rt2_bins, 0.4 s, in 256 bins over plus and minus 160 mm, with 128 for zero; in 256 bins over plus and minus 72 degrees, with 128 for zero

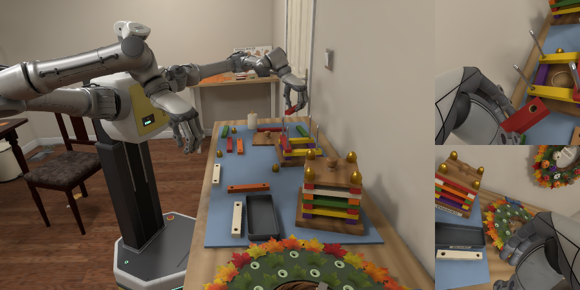R 544 -342 260, 0 0 -100, 98 -18 0, 30, tips 15 27 134, 25 73 135, 7 74 135, -11 74 132. L 660 312 166, 0 0 -100, -96 29 0, 19, tips 15 -31 134, 25 -66 135, 6 -66 135, -11 -65 131. Base. Camera 954 -881 558, -46 78 -42, 88 47 -8

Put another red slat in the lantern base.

0 128 128 128 128 128 128 183 128 128 128 128 128 128 128 128 128 128 128 128 160 89 147 128 128 158 245 128 128 128 128 128 128 128 128 128 128 128 128 128 128 128
